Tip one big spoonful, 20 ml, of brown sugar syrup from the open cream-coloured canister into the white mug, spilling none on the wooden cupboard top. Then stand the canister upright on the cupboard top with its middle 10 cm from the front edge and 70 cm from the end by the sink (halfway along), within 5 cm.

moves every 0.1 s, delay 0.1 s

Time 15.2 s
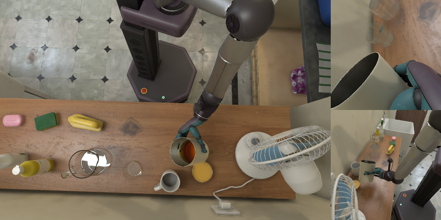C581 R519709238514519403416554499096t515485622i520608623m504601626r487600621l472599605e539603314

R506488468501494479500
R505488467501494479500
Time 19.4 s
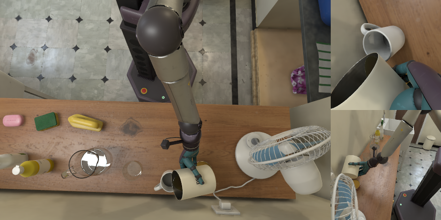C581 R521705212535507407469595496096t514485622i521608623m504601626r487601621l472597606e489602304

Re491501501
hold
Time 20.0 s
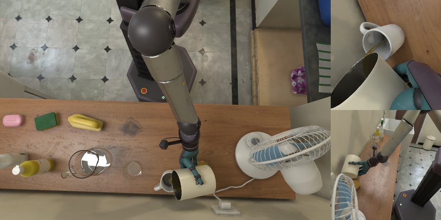C581 R521704212536506407471596496096t514485622i521608623m504601626r487601621l472597606e487602304

hold
hold
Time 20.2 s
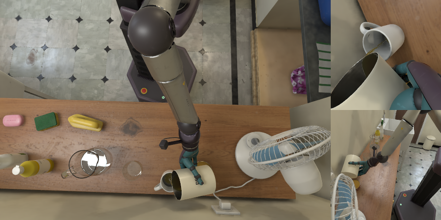C581 R521704212536506407471596496096t514485622i521608623m504601626r487601621l472597606e487602304

hold
hold
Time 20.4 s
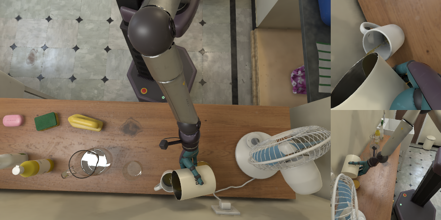C581 R521704212536506407471596496096t514485622i521607624m504601626r487601621l472597606e487602304

hold
hold
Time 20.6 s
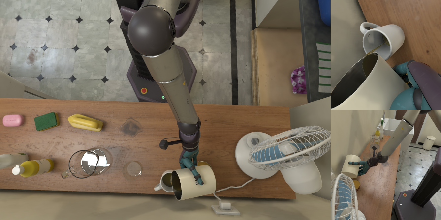C581 R521704212536506407471596496096t514485622i521607624m504601626r487601621l472597606e487602304

hold
hold
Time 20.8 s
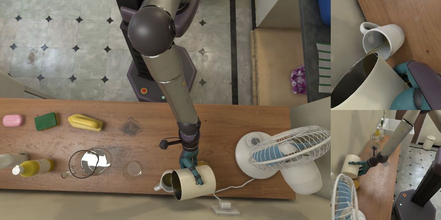C581 R521704212536506407471596496096t514485622i521607624m504601626r487601621l472597606e487602304

hold
hold
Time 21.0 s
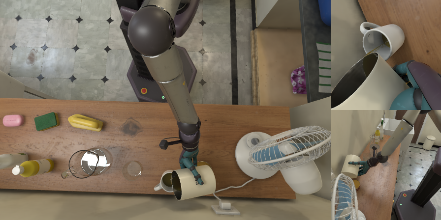C581 R521704212536506407471596496096t514485622i521607624m504601626r487601621l472597606e487602304

hold
hold
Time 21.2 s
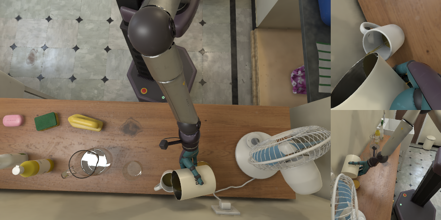C581 R521704212536506407471596496096t514485622i521607624m504601626r487601621l472597606e487602304

R500500502500500504500e505501499
R501501502499500508500e511502497
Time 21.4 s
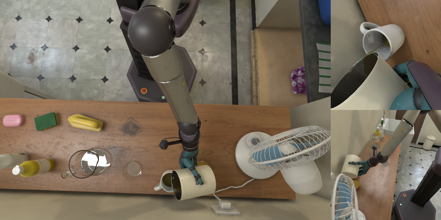C581 R521704212536506407471596496096t514485622i521607624m504601626r487601621l472597606e487602304

R502503502499500511500
R503504501498500511500
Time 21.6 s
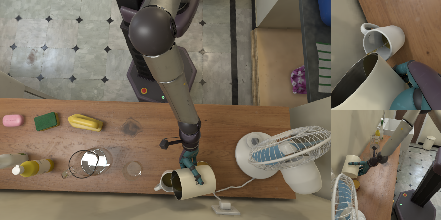C581 R521704212536508407468595495096t514485622i521607624m504601626r487601621l472597606e488602304

R502503501499500509500
R501501501499500505500
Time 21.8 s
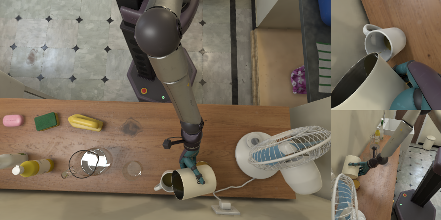C581 R521705212535509407462592495096t514485622i521607624m504601626r487601621l472597606e491602303

hold
hold
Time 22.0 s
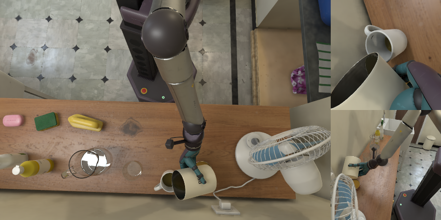C581 R522706212535510407458591494096t514485622i521607624m504601626r487601621l472597606e494602303

hold
hold
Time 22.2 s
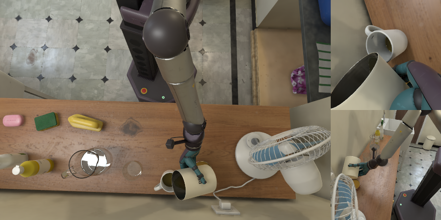C581 R522706212535510407458590494096t514485622i521607624m504601626r487601621l472597606e495602303

hold
hold
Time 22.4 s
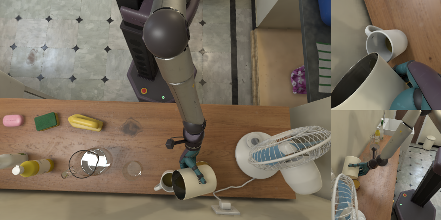C581 R522706212535510407458590494096t514485622i521607624m504601626r487601621l472597606e495602303

hold
hold
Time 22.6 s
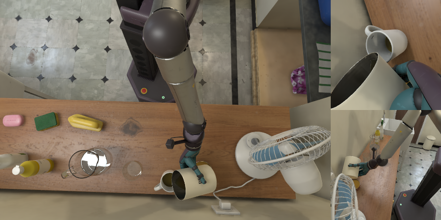C581 R522706212535510407458591494096t514485622i521607624m504601626r487601621l472597606e495602303

R500496502499500502500
R501493502499500504500
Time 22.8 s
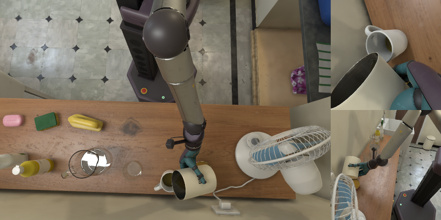C581 R522706212535510407458591494096t514485622i521607624m504601626r487601621l472597606e495602303

R503491503499500508500
R504491503498501511500
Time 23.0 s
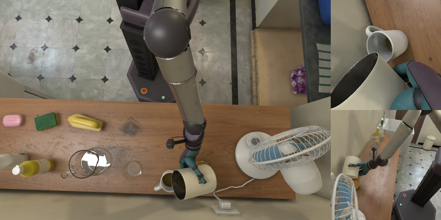C581 R522706212535510407456590494096t514485622i521607624m504601626r487601621l472597606e496602303

R505492506498502515500
R506493508497503517500
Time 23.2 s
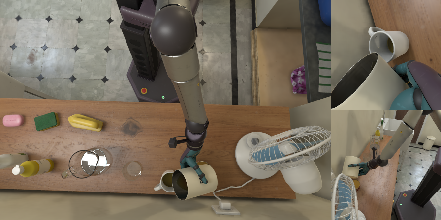C581 R523704213534512407450586493096t514485622i521607624m504601626r487601621l472597606e503600304

R505495513498505519500
R502497518498507520500e544501507
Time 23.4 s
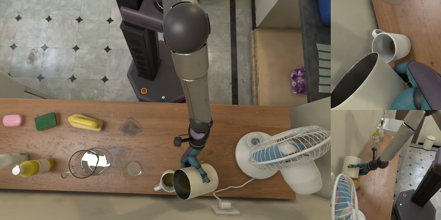C581 R523704213532513406444582493096t514485622i521607624m504601626r487601621l472597606e507599305

R498499523498508521500
R493500527499509521500
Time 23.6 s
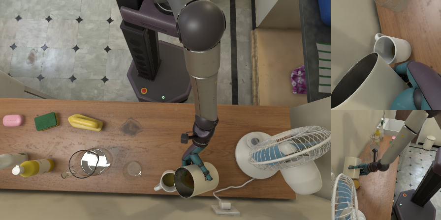C581 R524704216527515405435576493096t514485622i521607624m504601626r487601621l472597606e514599306

R488501531499510521500
R483502534500512520500
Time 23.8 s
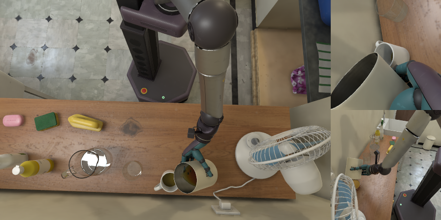C581 R523704220520518404425566497096t514485622i521607624m504601626r487601621l472597606e522600308

R478503537500512520500
R474503539501513519500e519509502
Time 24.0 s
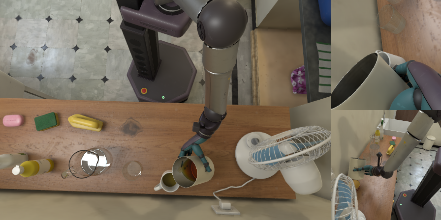C581 R521704224514519403419559500096t514485622i521607624m504601626r487601621l472597606e525600308

R469504542501513519500e515510500
R465504544502514518500e512511499
